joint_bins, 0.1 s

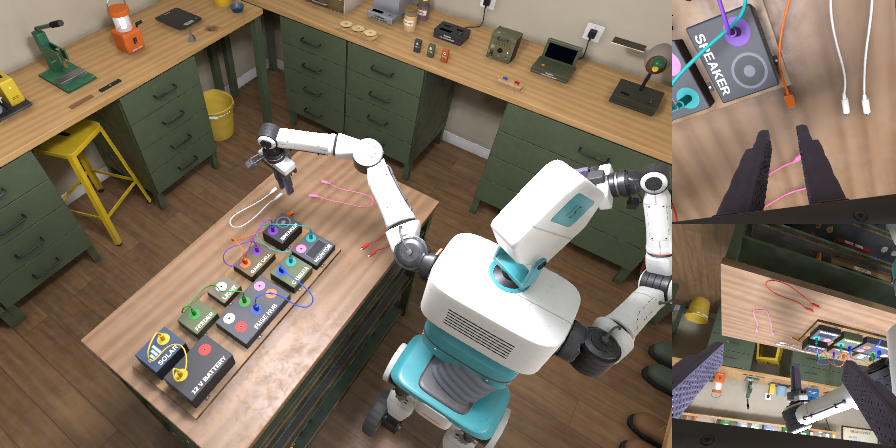R joints 85 20 -33 94 111 -96 -17, 382 21 381, -15 78 -61, -98 -19 0, 128. L joints 126 50 74 61 73 96 56, 134 763 169, 17 -3 -98, 17 98 0, 28. Torso joints 358. Base. Camera -679 -2 1325, 52 36 -77, 58 -82 1

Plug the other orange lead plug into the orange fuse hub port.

128 128 128 128 128 128 128 255 127 131 137 137 135 120 131 56 128 128 128 128
